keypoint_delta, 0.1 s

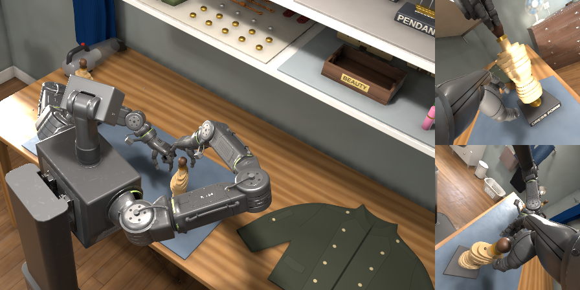R 27 1274 1220, 0 100 0, -86 0 50, 61, tips 12 3 105, 20 76 105, 5 76 106, -9 34 56, -18 33 50. L -37 1407 1301, 16 93 -32, -92 26 30, 23, tips 12 -15 104, 13 -64 105, 5 -37 62, -9 -34 55, -18 -34 49. Base. Camera 1596, 8 70 71, 99 -11 0

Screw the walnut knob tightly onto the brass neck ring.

R501472492514500486483501511t500487499i500513499m500514500r500500500l500500500 L500500500t500500500m500500500r500500500l500500499 B500500500
